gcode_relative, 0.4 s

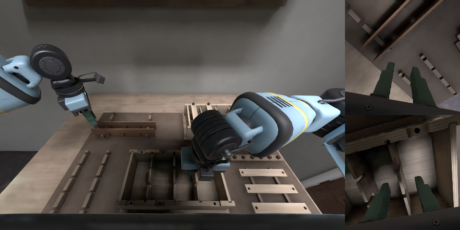R 297 -78 982, 0 0 -100, -1 -100 0, 42. L 463 301 1052, -1 0 -100, -82 -57 0, 28. Base. Head 0 45. Camera 168 0 1369, 71 0 -71, 0 -100 0

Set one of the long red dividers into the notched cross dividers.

T1 G91 G1 X4.2 Y-50.8 Z27.5 A0.1 B-0.2 C-17.7 S41.9
T2 G91 G1 X54.5 Y-34.0 Z-46.2 A-0.4 B0.2 C-24.9 S27.9
